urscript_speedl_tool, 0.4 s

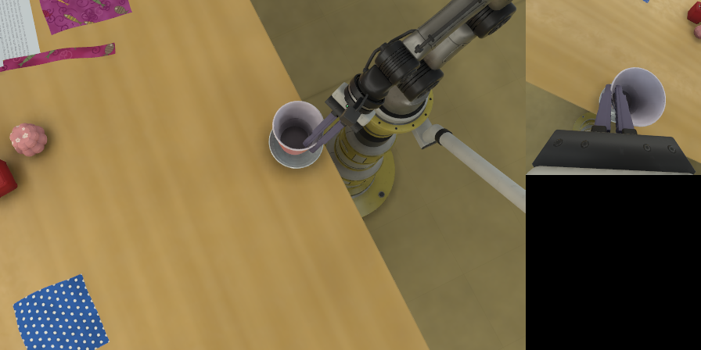R 101 980 255, -52 76 -38, -71 -14 69, 6. Camera 1125, 0 98 19, 100 0 0

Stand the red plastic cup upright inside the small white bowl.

speedl(in_tool([-0.054, -0.011, 0.063, 0.00, 0.00, 0.00]), a=5)
rq_move(236)
